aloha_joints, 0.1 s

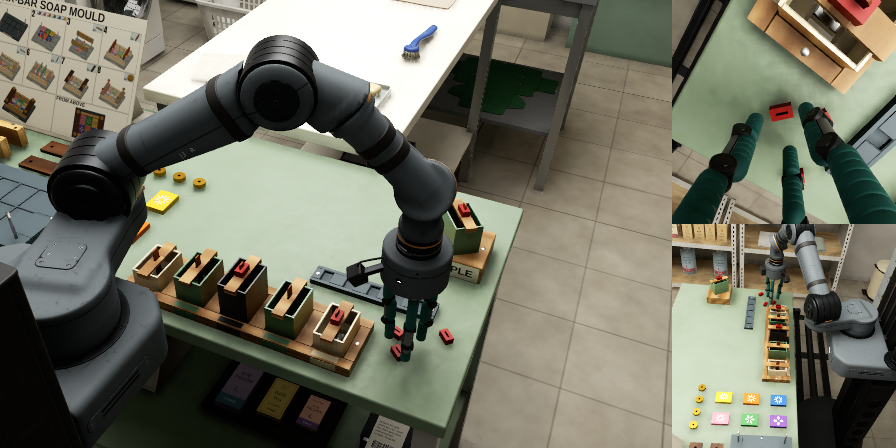R joints -18 85 51 85 -13 51 -72, 375 -353 35, 1 0 -100, 17 99 0, 43. Torso joints 793. Base. Camera -326 -527 847, 71 31 -63, 42 -91 3
[-0.306, 1.490, 0.890, 1.487, -0.221, 0.888, -1.257, 0.33, 0.793, 0.000, 0.000, 0.000]

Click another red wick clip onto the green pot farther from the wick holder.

[-0.315, 1.494, 0.919, 1.487, -0.221, 0.849, -1.232, 0.33, 0.793, 0.000, 0.000, 0.000]
